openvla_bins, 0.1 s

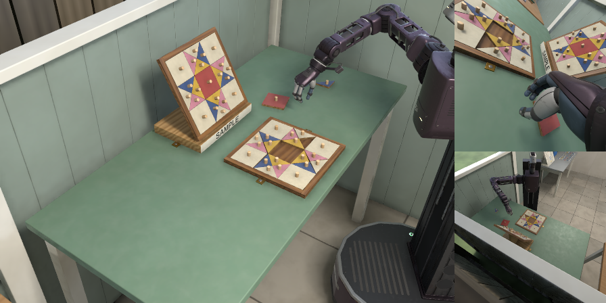R 287 -200 1758, -1 78 63, -89 28 -37, 22, tips 13 22 105, 20 57 105, 5 57 105, -8 33 55, -18 32 50. Base. Camera 1011, 1 -78 -63

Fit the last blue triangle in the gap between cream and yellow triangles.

138 118 141 128 118 119 71 128 128 128 128 128 128 128 128 128 128 128 128 128 128 128 128 128 128
